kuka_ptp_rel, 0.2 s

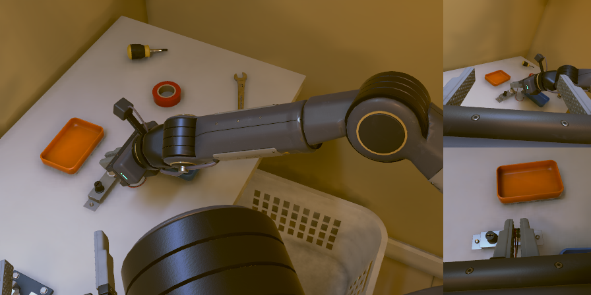R joints -43 84 3 49 131 -16 35, 585 351 57, 54 54 -65, 71 -70 0, 8. L joints 79 -2 -9 131 82 89 44, 288 440 273, 99 -13 -7, -11 -97 22, 110. Torso joints 485. Camera -51 342 842, 59 -20 -78, -32 -95 0

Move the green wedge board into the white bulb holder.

R: PTP_REL {A1 -0.28, A2 0.30, A3 -0.33, A4 -0.10, A5 -0.03, A6 0.17, A7 0.45}
R: GRIP(0.1)
